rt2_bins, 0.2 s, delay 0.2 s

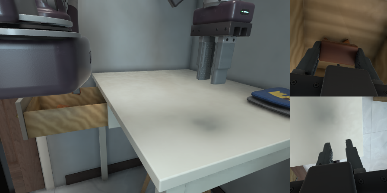R 359 -205 914, 0 0 -100, -1 -100 0, 30. L 125 410 736, 0 -1 -100, -1 -100 1, 69. Base. Camera 106 -453 975, 39 86 -32, 91 -40 3

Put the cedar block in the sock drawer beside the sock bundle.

0 128 128 128 128 128 128 175 129 128 116 128 128 128 73 128 128 128
